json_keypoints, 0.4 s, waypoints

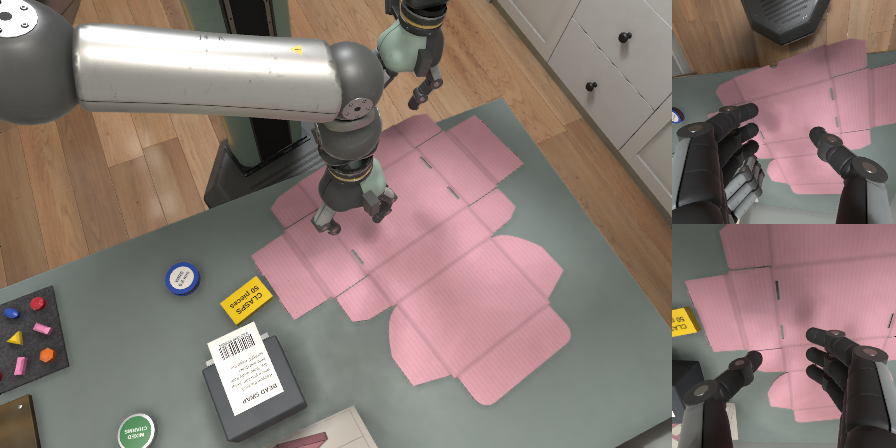R 507 -139 131, 3 3 -100, 2 100 4, 47, tips 0 -33 144, 23 32 146, 0 32 146, -23 32 146. L 408 12 195, 2 -19 -98, 40 90 -17, 55, tips 0 37 145, 23 -35 147, 0 -35 147, -23 -35 147. Base. Camera 769 -356 835, -34 24 -91, 58 81 0
{"right": {"points": [503.2, -143.5, 250.6, 506.2, -172.6, 129.6, 507.8, -106.1, 132.0], "thumb": [0.0, -32.7, 144.5], "index": [23.0, 31.6, 146.3], "middle": [0.0, 31.6, 146.3], "ring": [-23.0, 31.6, 146.3]}, "left": {"points": [406.0, 35.1, 313.0, 423.0, 46.2, 189.0, 393.1, -21.3, 201.5], "thumb": [0.0, 37.2, 145.0], "index": [23.0, -35.4, 146.8], "middle": [0.0, -35.4, 146.8], "ring": [-23.0, -35.4, 146.8]}, "base": [0.0, 0.0, 0.000]}

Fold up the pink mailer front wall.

{"right": {"points": [516.2, -108.5, 233.5, 516.9, -142.0, 113.1, 517.6, -72.3, 113.9], "thumb": [0.0, -34.7, 144.9], "index": [23.0, 32.9, 146.4], "middle": [0.0, 32.9, 146.4], "ring": [-23.0, 32.9, 146.4]}, "left": {"points": [382.0, 60.2, 276.5, 392.1, 61.4, 151.2, 397.4, -10.1, 173.5], "thumb": [0.0, 37.1, 145.1], "index": [23.0, -35.5, 146.9], "middle": [0.0, -35.5, 146.9], "ring": [-23.0, -35.5, 146.9]}}
